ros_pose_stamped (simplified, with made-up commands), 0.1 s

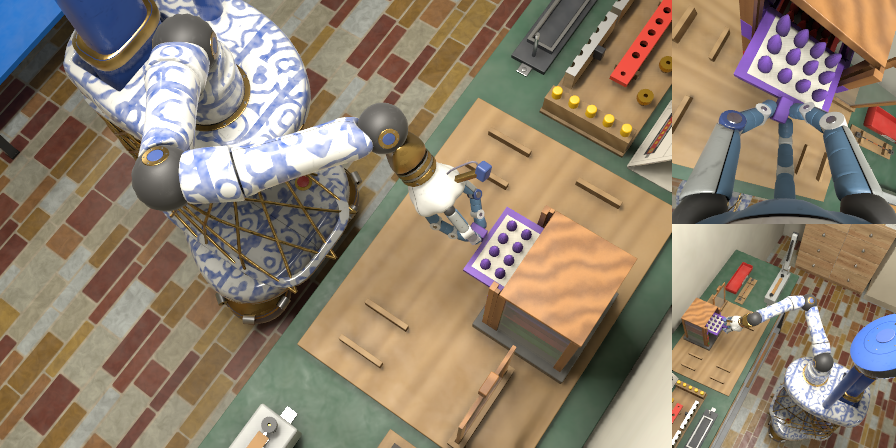R 645 6 1026, 64 0 -77, 0 -100 -1, 13, tips 0 -18 150, 11 8 147, -10 8 147. Base. Camera 855 -412 2305, -29 22 -93, 80 58 -11
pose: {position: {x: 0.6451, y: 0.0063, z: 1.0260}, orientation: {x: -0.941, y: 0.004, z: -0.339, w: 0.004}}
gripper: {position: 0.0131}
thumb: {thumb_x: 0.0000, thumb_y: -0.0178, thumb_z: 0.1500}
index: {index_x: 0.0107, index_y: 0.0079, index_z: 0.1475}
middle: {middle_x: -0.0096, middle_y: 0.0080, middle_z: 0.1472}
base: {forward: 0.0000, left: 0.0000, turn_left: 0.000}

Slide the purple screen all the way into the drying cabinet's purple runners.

pose: {position: {x: 0.6785, y: 0.0063, z: 1.0258}, orientation: {x: -0.939, y: 0.004, z: -0.343, w: 0.003}}
gripper: {position: 0.0006}
thumb: {thumb_x: 0.0000, thumb_y: 0.0092, thumb_z: 0.1353}
index: {index_x: 0.0087, index_y: -0.0076, index_z: 0.1428}
middle: {middle_x: -0.0061, middle_y: -0.0086, middle_z: 0.1418}
